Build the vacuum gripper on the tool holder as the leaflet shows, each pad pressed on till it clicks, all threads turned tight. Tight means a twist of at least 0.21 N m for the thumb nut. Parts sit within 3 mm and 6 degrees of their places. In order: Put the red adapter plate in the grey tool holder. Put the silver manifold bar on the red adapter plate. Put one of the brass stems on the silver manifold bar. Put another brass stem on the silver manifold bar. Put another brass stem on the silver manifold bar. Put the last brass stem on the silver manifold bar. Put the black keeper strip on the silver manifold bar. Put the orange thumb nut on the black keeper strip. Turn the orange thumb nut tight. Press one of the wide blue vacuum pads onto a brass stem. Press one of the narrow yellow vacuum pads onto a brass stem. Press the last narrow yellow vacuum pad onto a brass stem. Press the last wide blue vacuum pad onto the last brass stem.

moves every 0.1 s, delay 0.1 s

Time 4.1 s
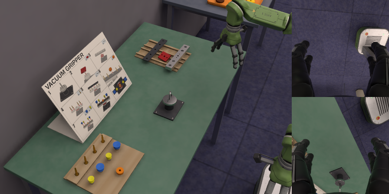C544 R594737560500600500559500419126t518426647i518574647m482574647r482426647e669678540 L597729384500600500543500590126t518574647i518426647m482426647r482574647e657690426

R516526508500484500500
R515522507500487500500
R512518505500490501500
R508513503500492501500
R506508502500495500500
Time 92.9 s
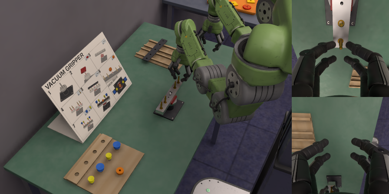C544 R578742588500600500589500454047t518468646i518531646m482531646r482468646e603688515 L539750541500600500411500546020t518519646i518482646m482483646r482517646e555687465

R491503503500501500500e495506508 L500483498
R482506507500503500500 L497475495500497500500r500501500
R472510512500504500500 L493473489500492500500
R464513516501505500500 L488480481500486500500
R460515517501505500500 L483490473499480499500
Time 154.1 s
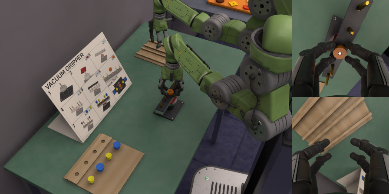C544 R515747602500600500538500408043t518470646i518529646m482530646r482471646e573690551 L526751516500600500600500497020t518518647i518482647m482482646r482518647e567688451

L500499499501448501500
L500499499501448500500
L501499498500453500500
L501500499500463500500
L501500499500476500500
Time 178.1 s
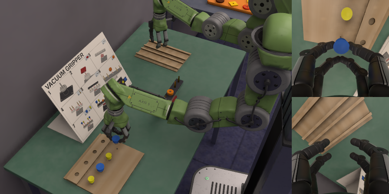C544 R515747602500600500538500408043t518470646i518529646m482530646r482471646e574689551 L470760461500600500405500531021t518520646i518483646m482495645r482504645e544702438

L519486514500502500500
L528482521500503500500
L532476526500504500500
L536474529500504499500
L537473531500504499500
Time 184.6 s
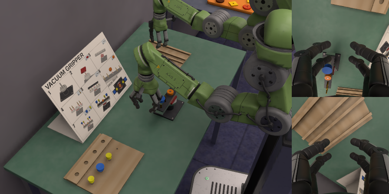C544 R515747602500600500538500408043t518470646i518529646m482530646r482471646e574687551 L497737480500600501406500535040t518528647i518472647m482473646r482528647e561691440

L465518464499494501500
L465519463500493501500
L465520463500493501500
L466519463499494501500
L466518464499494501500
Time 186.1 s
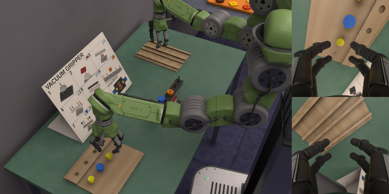C544 R515746602500600500538500408043t518470646i518529646m482530646r482471646e574687551 L462756445500600500401500514040t518528647i518472647m482473646r482528647e538696433

L502521508499500500500t500498500i500502500m500501500r500498500
L502524506
L502522503m500498501
L502517500
L501508499
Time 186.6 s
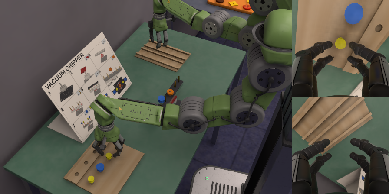C544 R515747602500600500538500408043t518470646i518529646m482530646r482471646e574687551 L462768449501600499401501514034t518525647i518475647m482474647r482525647e538699434

hold
hold
Lt500497500i500503500m500503500r500497500
Lt500495500i500505500m500505500r500495500
Lt500495500i500505500m500505500r500495500
Lt500495500i500505500m500505500r500495500
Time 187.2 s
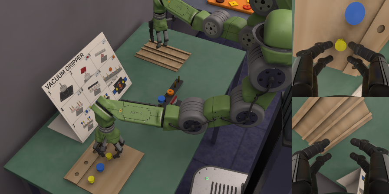C544 R515746602500600500538500408043t518470646i518529646m482530646r482471646e574687551 L462769449500600499401500514031t518524647i518476647m482476647r482524647e538700434

Lt500495500i500505500m500505500r500495500
Lt500495500i500505500m500505500r500495500
Lt500499500i500502500m500505500r500495500
Li500501500m500505500r500495500
Lt500501500m500506500r500495500
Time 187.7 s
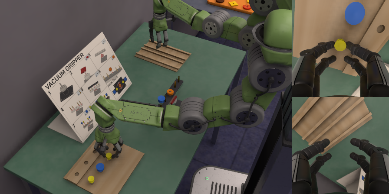C544 R515746602500600500538500408043t518470646i518529646m482530646r482471646e574687551 L462769449500600499401500514020t519517647i518482647m482484647r482516647e538699434

Lm500506500r500495500
Lm500506500r500495500
Lm500506500r500495500
Lm500505500r500494500
Lt500493497i500510496m500508496r500492496
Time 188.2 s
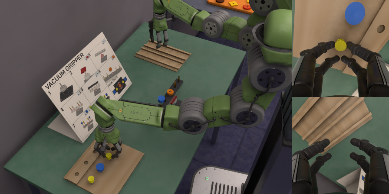C544 R515746602500600500538500408043t518470646i518529646m482530646r482471646e574687551 L462769449500600499401500514021t519518647i518482647m482492647r482508647e538700434

Lt500481492i500526488m500523486r500477487
Lt500472485i500539477m500535474r500466474
L501498499t500471484i500541475m500537472r500463472
L501490499t500471484
L501481499501499501500
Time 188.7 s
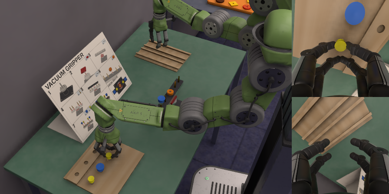C544 R515746602500600500538500408043t518470646i518529646m482530646r482471646e574687551 L462769449500600499401500514015t519515646i518484646m482496645r482505645e538699434

L501478499t500472485
L502481499
L501488499
L501496499
hold
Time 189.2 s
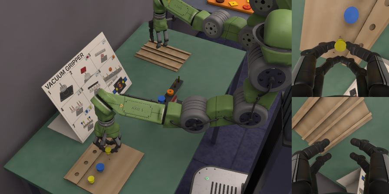C544 R515746602500600500538500408043t518470646i518529646m482530646r482471646e574687551 L462760448499600500401499514015t519515646i518484646m482496645r482505645e539697434

hold
L506495505500501500500
L513490512500502500500
L522484520500504500500
L528479527500505499500
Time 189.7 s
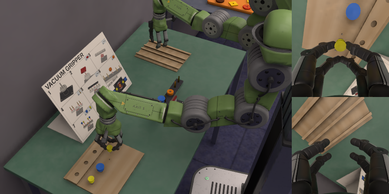C544 R515747602500600500538500408043t518470646i518529646m482530646r482471646e574687551 L465758451499600500401499515015t519515646i518484646m482496645r482505645e541697435

L532475532500505499500
L533473534500505499500
L534473535500506499500
L535473535500506499500
L535473535501506499500
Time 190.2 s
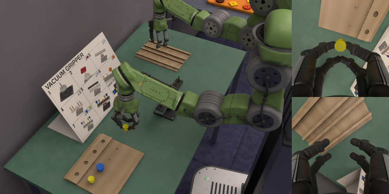C544 R515746602500600500538500408043t518470646i518529646m482530646r482471646e574687551 L481745468499600500403499525015t519515646i518484646m482496645r482505645e553695438

L535473534501506498500
L535475535500506498500
L536478536500506499500
L538484538500507499500e509492510
L538490539500507499500
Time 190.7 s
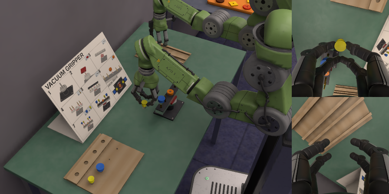C544 R515746602500600500538500408043t518470646i518529646m482530646r482471646e574687551 L501731487499600500406499535015t519515646i518484646m482496645r482505645e561688442

L536494537500506499500
L533495533501505499500
L527497525501505499500
L520499518
L512506510500502499500
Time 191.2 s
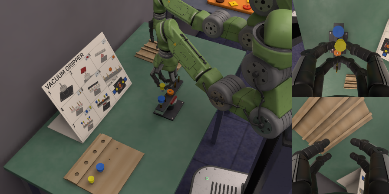C544 R515747602500600500538500408043t518470646i518529646m482530646r482471646e574687551 L519728506499600500411499545015t519515646i518484646m482496645r482505645e565685447

L506511505
L502508501
L501502499
hold
hold
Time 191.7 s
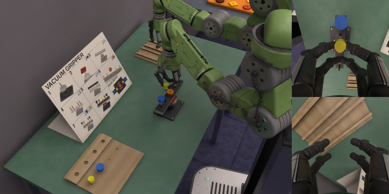C544 R515747602500600500538500408043t518470646i518529646m482530646r482471646e574687551 L522731509500600500412500547015t519515646i518484646m482496645r482505645e566687449

hold
L501508499
L501516499
L500519498
L500518498
L501514499
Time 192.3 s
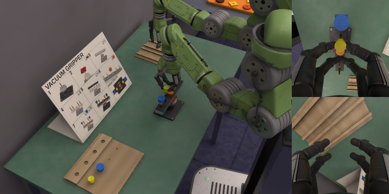C544 R515747602500600500538500408043t518470646i518529646m482530646r482471646e574687551 L522737509500600499412500547015t519515646i518484646m482496645r482505645e566690448

L501508499
L501503499
hold
hold
L501504498
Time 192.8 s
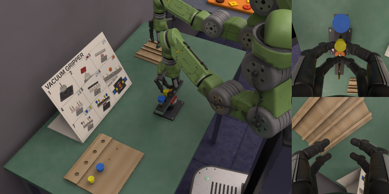C544 R515746602500600500538500408043t518470646i518529646m482530646r482471646e574687551 L522741509500600500412500547015t519515646i518484646m482496645r482505645e566692448

L501506498
L501507498
L501508499
L501510498
L501511498
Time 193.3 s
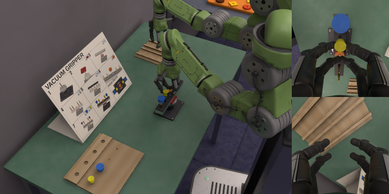C544 R515746602500600500538500408043t518470646i518529646m482530646r482471646e574687551 L522742510499600500412499547015t519515645i518484646m482496645r482505645e566693448

L501509498
hold
L502504498
L501501498
L501499498
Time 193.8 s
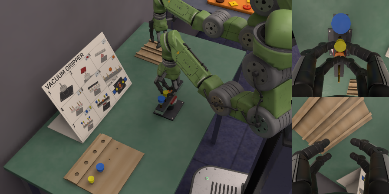C544 R515746602500600500538500408043t518470646i518529646m482530646r482471646e573687551 L522743510499600499412500547015t519515645i518484646m482496645r482505645e566693448

L501497498
hold
L501498499501500500500
hold
hold
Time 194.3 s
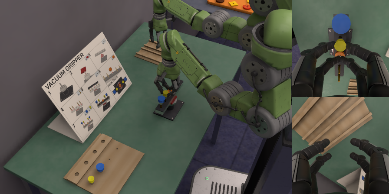C544 R515747602500600500538500408043t518470646i518529646m482530646r482471646e574687551 L522742509500600500412500547015t519515645i518484646m482496645r482505645e567693448

Lt500479490i500532483m500529481r500472482
L501498499t500492497i500512496m500511495r500489495
Lt500501500i500500501m500499500r500501500
Lt500501500i500499500
Lt500501499i500499499m500499499r500501499
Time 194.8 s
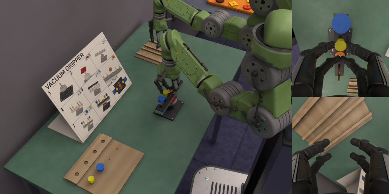C544 R515747602500600500538500408043t518470646i518529646m482530646r482471646e574687551 L522742509500600500412500547019t519517646i518483647m482494646r482507646e567693447

Lt500501499i500499499m500499499r500501499
Lt500505500i500495499m500493500r500507500
Lt500511501i500490500m500483501r500516501
Lt500508501i500493500r500515501
Lt500503501i500497501m500489501r500511501
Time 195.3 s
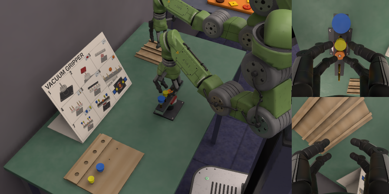C544 R515747602500600500538500408043t518470646i518529646m482530646r482471646e574687551 L522742509500600500412500547034t519526646i518475646m482483646r482517646e567693448

L501498498t500498500i500501500
L501491498
L499483497m500499500
L496481493500498500500
L492483488500495500500
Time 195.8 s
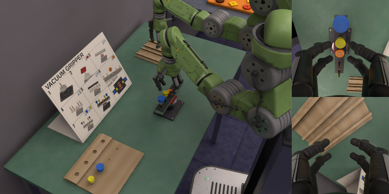C544 R515747602500600500538500408043t518470646i518529646m482530646r482471646e574687551 L521737509500600500412500547034t519525646i518475646m482476647r482525646e566691448

L487489482500494500500
L483495477500492500500
L477499470500489500500
L473500465500487500500
L470501461500486500500
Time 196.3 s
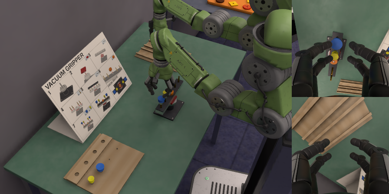C544 R515747602500600500538500408043t518470646i518529646m482530646r482471646e574687551 L511733497500600501405500532034t519525646i518475646m482475647r482525647e565688444

L468503460499485500500
L468507459499485500500
L468510459500485501500
Re499499500 L469512460500485501500e487510493
L469512460499485501500
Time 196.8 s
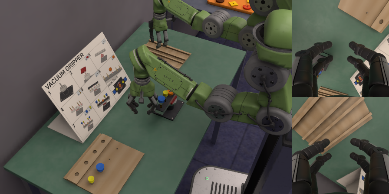C544 R515747602500600500538500408043t518470646i518529646m482530646r482471646e574687551 L494737476501600501400501504034t519525646i518475646m482475647r482525647e560689439

L469512460499485501500
L469512460500485501500
L469512461500485501500
L469512460499485501500
L469512460499485501500
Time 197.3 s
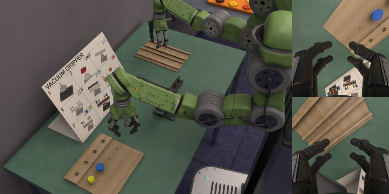C544 R515746602500600500538500408043t518470646i518529646m482530646r482471646e574686551 L476744454501600501403501475034t519525646i518475646m482475647r482525647e551692435

L469513460499485501500
L469513461500485501500
L469512462500485501500
L469511461499485501500
L471511463499486502500
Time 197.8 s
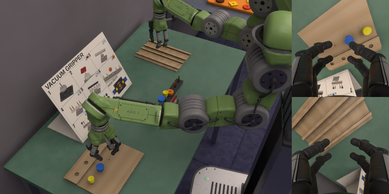C544 R515746602500600500538500408043t518470646i518529646m482530646r482471646e574687551 L458751433502600501414502449034t519525646i518475646m482475647r482525647e536691429

L475509469499488502500
L480507475499490501500
L486504483500493501500
L492502490500496502500
L497501496
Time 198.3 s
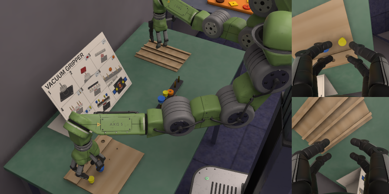C544 R515746602500600500538500408043t518470646i518529646m482530646r482471646e574687551 L447756419501600501425501434034t519525646i518475646m482475647r482525647e524687423

L500500499
hold
hold
hold
hold
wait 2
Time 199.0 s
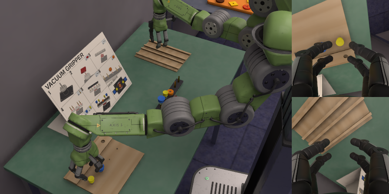C544 R515746602500600500538500408043t518470646i518529646m482530646r482471646e574686551 L446756419500600500425500433034t519525646i518475646m482475647r482525647e523687422

hold
Re498494501 L499507504m500499500r500501500e494493502
Re498493501 L497515507e491495504
L497520506499500500500
L498524505
L499521502
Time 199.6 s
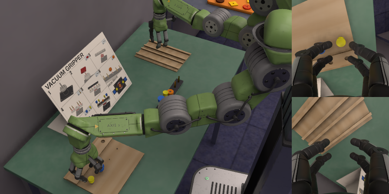C544 R515746602500600500538500408043t518470646i518529646m482530646r482471646e574685551 L445763421501600500425500433034t519525646i518475646m482474647r482525647e521686423

L501516500
L502508500
L502501500
hold
hold
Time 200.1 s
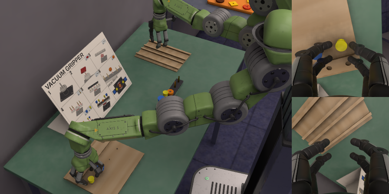C544 R515746602500600500538500408043t518470646i518529646m482530646r482471646e574685551 L444769421500600500425500433034t519525646i518475646m482474647r482526647e519687424

L501500499t500498500i500502500m500503500r500497500
Lt500495500i500505500m500505500r500495500
L501500499m500505500r500495500
Lt500495500i500504500m500505500r500495500
Lt500495500i500504500m500505500r500495500
Lt500495500i500504500m500505500r500495500
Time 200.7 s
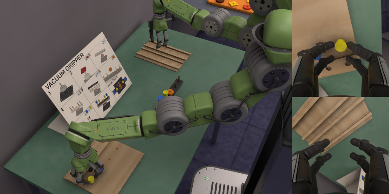C544 R515746602500600500538500408043t518470646i518529646m482530646r482471646e574685551 L444770421500600500425500433024t519520646i518480646m482480647r482520647e519687424

Lt500495500i500504500m500505500r500495500
Lt500501500i500499500m500505500r500495500
Lt500501500m500505500r500495500
Lm500505500r500495500
Lm500505500r500495500
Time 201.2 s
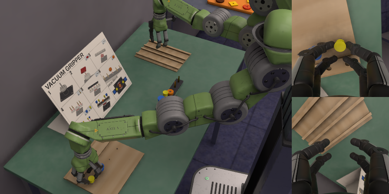C544 R515746602500600500538500408043t518470646i518529646m482530646r482471646e574685551 L444770421500600499425500433021t519518647i518481647m482487647r482513647e519687424

L501497500m500506500r500495500
L501489500m500506500r500495500
L501480500t500494498i500507498m500507497r500493497
L502477500501500500500t500482493i500524490m500522487r500478488
L502480499t500498499i500503499m500505498r500496498
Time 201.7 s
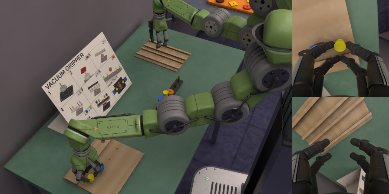C544 R515746602500600500538500408043t518470646i518529646m482530646r482471646e574685551 L444765421500600499425499433020t519517647i518481646m482494647r482507647e520687424

L502488499t500488495i500518493m500519491r500481491
Lt500477488i500533483m500533479r500468479
Lt500471484i500540476m500539470r500461471
hold
L501498500
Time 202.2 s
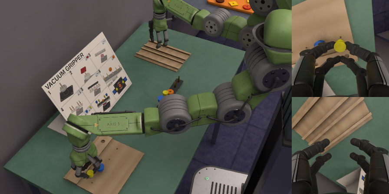C544 R515746602500600500538500408043t518470646i518529646m482530646r482471646e574685551 L444760421500600500425500433015t519514646i518483646m482496646r482505646e521685424

L503493503
L507488507500502500500
L514487515500505500500
L521487524500508500500
L528486534500510500500
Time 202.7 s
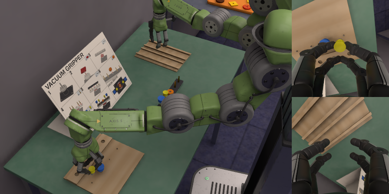C544 R515746602500600500538500408043t518470646i518529646m482530646r482471646e574685551 L447756424500600500423500436015t519514646i518483646m482496646r482505646e524686425

L532484539500512499500
L533484541500513499500
L533484542500513499500
L534484542500513499500
Re499499501 L534483541501514499500e521502512
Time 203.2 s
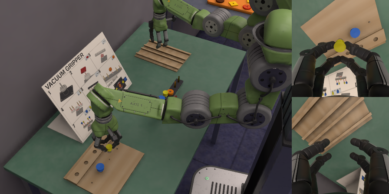C544 R515746602500600500538500408043t518470646i518529646m482530646r482471646e574685551 L463748445499600500411499454015t519514646i518483646m482496646r482505646e540689433

L533484541501514499500
L533484541501513499500
L534484541500513498500
L534483541500513498500
L533484541501513499500
